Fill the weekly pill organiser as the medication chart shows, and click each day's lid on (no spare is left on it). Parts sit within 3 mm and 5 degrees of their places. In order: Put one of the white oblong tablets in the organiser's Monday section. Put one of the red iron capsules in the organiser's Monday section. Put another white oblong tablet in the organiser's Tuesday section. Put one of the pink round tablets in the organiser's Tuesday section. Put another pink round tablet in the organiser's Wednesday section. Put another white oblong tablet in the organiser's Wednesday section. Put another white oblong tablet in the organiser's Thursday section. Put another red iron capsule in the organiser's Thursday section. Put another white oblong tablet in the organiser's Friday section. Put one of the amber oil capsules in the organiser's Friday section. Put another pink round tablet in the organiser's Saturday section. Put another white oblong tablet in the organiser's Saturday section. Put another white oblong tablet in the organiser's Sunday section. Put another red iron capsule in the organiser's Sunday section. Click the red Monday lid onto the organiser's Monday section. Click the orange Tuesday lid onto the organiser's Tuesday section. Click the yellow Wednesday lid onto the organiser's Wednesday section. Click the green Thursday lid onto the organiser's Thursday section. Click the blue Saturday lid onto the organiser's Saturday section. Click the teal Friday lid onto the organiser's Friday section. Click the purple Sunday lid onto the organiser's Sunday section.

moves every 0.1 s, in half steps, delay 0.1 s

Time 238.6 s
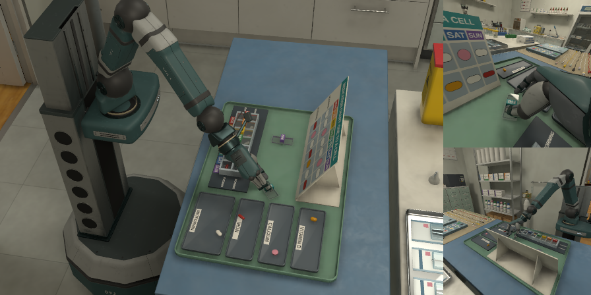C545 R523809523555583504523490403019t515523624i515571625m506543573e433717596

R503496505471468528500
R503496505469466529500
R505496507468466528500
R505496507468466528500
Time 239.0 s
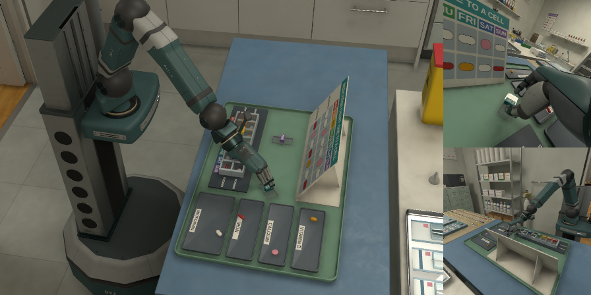C545 R523809524535594494552476418019t515523624i515571625m506543574e434717597

R503496508469464529500
R503496508469464529500
R503498508468464528500
R503500508469466526500
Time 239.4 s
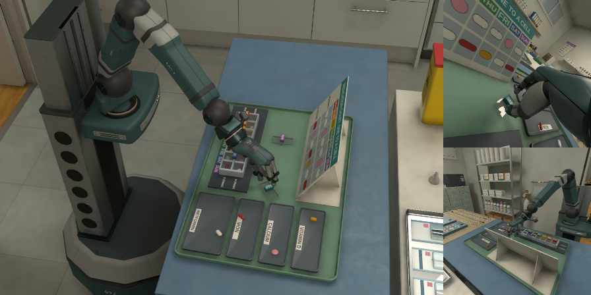C545 R523808525520596481573473438019t515523624i515571625m506543574e434717598

R503500508469466526500
R503498508468464528500
R501498508468464528500
R501500508471466525500
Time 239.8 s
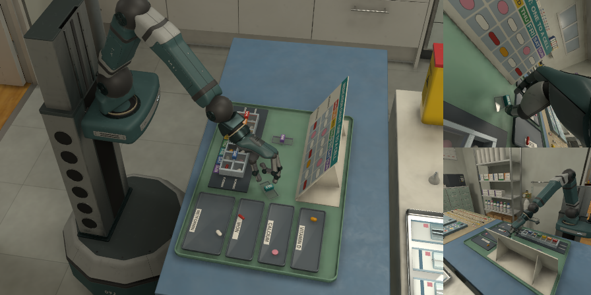C545 R523808526508592462591478466019t515523624i515571625m506543574e434717599

R501502508472470523500
R500502506474472520500
R500500506477476517500
R500500506480478514500
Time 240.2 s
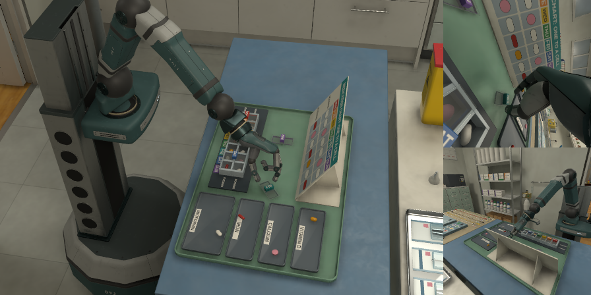C545 R523807526504584445599489490019t515523624i515571625m506543574e434716600

R499500504483482514500
R500500503485484511500
R500500503489488509500
R500500503492492506500
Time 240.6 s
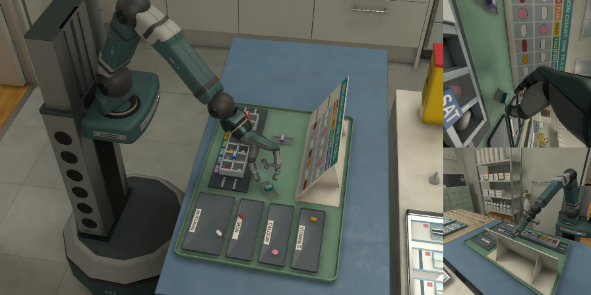C545 R523807527504577436600498504019t515523624i515571625m506543574e434716601

R500500500
hold
hold
hold
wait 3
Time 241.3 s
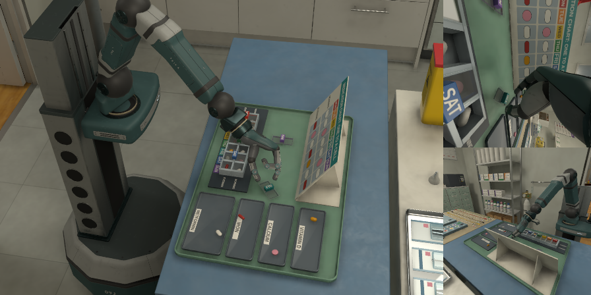C545 R523807527504575434600500506019t515523624i515571625m506543574e434716601

R498500499505504497500t500505500i500496500
R500498497512510495500
R500498494518516492500i500496500
R500498494520520489500
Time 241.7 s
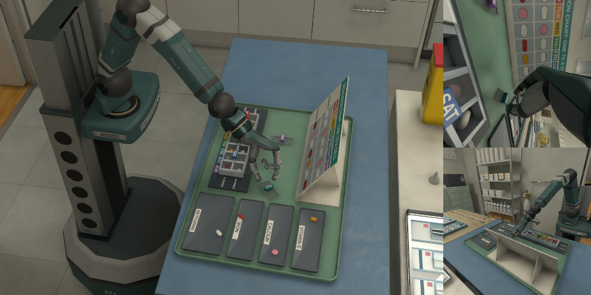C545 R523807527503579438600497501014t515527624i515568625m506543574e434716601

R498498493525524487500t500503499i500497499m500500498
R497498492529528485500t500501500i500498500m500501500
R498498490531532482500t500502499i500497499m500500498
R498498490534536482500t500501500i500498500m500500498
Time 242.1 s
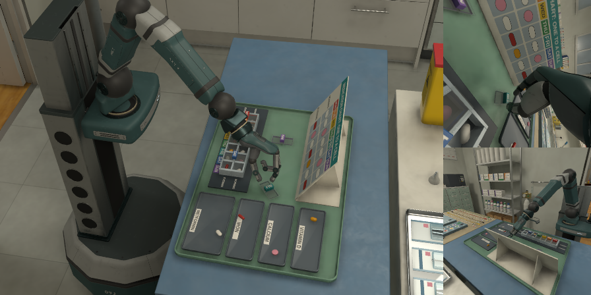C545 R522807526501590456597487477010t515529624i515565625m507544573e434717600

R496498489534536482500t500498500i500501500m500500502
R496498489533538481500t500501500i500499500m500500501
R495500490533538481500t500502500m500500499
R495500490531538482500i500498500
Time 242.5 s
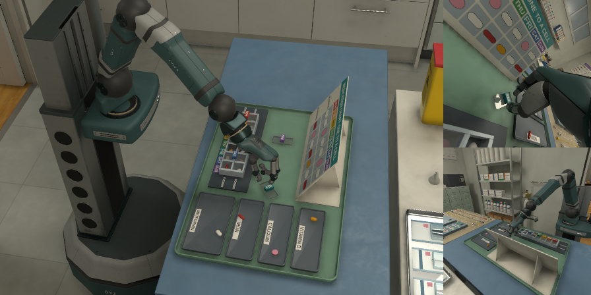C545 R522807525505597477586484452010t515529624i516564625m507543573e434717598

R495500490531538482500i500498500m500500497
R495500490530538484500t500497501i500502501m500500502
R495500490527534484500
R495500490523532486500
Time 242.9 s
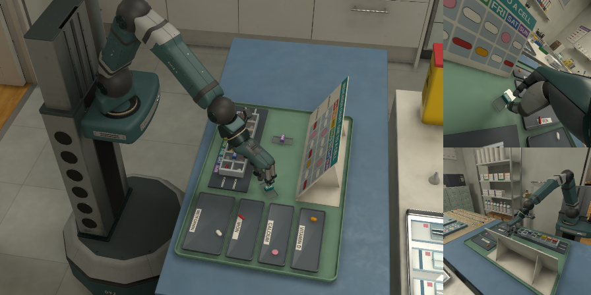C545 R521807523513599497567488427009t515530624i516564625m507543571e435718597

R495500493522530487500t500499500m499500502
R495500493519526487500
R497500495516522490500
R495502496515520492500
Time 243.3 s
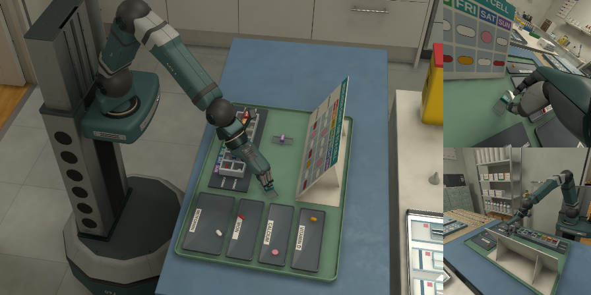C545 R521807522523597508550495413011t515528624i516565626m506543574e435718596

R497500497511516494500
R497500497508512494500
hold
hold
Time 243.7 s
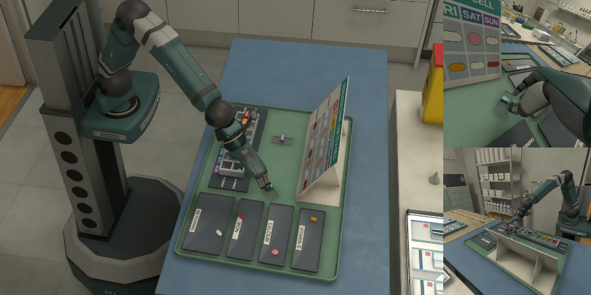C545 R521807522529595512540500408011t515528624i516565626m506543574e434718595

R500500500500500500500
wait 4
R510506501500498500500
R517514502499496502500
R517520502499496502500
R513520501
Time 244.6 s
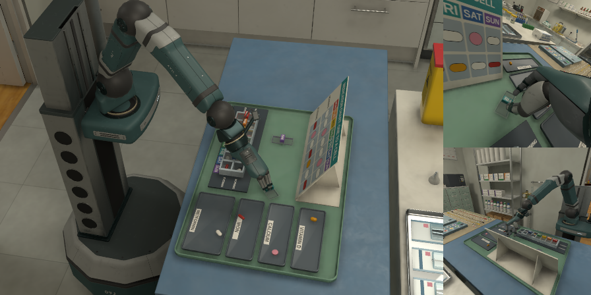C545 R522809522528595513541500409011t515528624i516565626m506543574e436719594

R507518501500498500500
R504514501
R502508501
hold
